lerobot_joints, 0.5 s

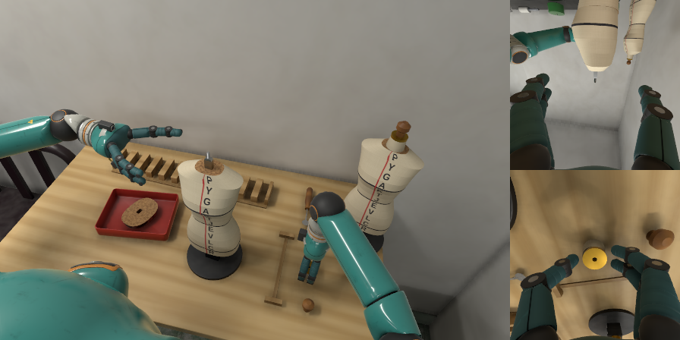R joints 48 69 -32 106 77 -97 -137, 443 -339 37, 1 0 -100, -100 4 -1, 47, tips 0 -33 145, 12 31 146, -12 31 147. L joints 65 70 -42 116 -16 36 15, 409 29 337, -5 -100 0, 100 -5 1, 126, tips 0 75 146, 12 -74 147, -12 -74 146. Torso joints 467. Base. Camera -56 -313 834, 69 19 -70, 31 -95 5
{"right_j1.pos": 48.4, "right_j2.pos": 69.1, "right_j3.pos": -31.6, "right_j4.pos": 106.3, "right_j5.pos": 76.6, "right_j6.pos": -96.9, "right_j7.pos": -137.1, "right_grip.pos": 37, "right_thumb_x.pos": 0.0, "right_thumb_y.pos": -32.7, "right_thumb_z.pos": 145.2, "right_index_x.pos": 11.5, "right_index_y.pos": 31.2, "right_index_z.pos": 146.3, "right_middle_x.pos": -11.5, "right_middle_y.pos": 31.4, "right_middle_z.pos": 146.7, "left_j1.pos": 65.2, "left_j2.pos": 70.2, "left_j3.pos": -42.4, "left_j4.pos": 115.7, "left_j5.pos": -16.2, "left_j6.pos": 36.3, "left_j7.pos": 15.4, "left_grip.pos": 100, "left_thumb_x.pos": 0.0, "left_thumb_y.pos": 74.9, "left_thumb_z.pos": 145.7, "left_index_x.pos": 11.5, "left_index_y.pos": -73.5, "left_index_z.pos": 146.8, "left_middle_x.pos": -11.5, "left_middle_y.pos": -74.2, "left_middle_z.pos": 146.4, "t1.pos": 466.6, "forward.pos": 0.0, "left.pos": 0.0, "turn_left.pos": 0.0}

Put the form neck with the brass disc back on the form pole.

{"right_j1.pos": 48.0, "right_j2.pos": 68.9, "right_j3.pos": -31.9, "right_j4.pos": 106.2, "right_j5.pos": 75.9, "right_j6.pos": -96.3, "right_j7.pos": -137.2, "right_grip.pos": 33, "right_thumb_x.pos": 0.0, "right_thumb_y.pos": -27.8, "right_thumb_z.pos": 145.2, "right_index_x.pos": 11.5, "right_index_y.pos": 26.7, "right_index_z.pos": 146.3, "right_middle_x.pos": -11.5, "right_middle_y.pos": 26.9, "right_middle_z.pos": 146.7, "left_j1.pos": 65.2, "left_j2.pos": 70.2, "left_j3.pos": -42.4, "left_j4.pos": 115.7, "left_j5.pos": -16.2, "left_j6.pos": 36.3, "left_j7.pos": 15.3, "left_grip.pos": 100, "left_thumb_x.pos": 0.0, "left_thumb_y.pos": 74.4, "left_thumb_z.pos": 145.7, "left_index_x.pos": 11.5, "left_index_y.pos": -73.3, "left_index_z.pos": 146.9, "left_middle_x.pos": -11.5, "left_middle_y.pos": -74.1, "left_middle_z.pos": 146.4, "t1.pos": 466.7, "forward.pos": 0.0, "left.pos": 0.0, "turn_left.pos": 0.0}
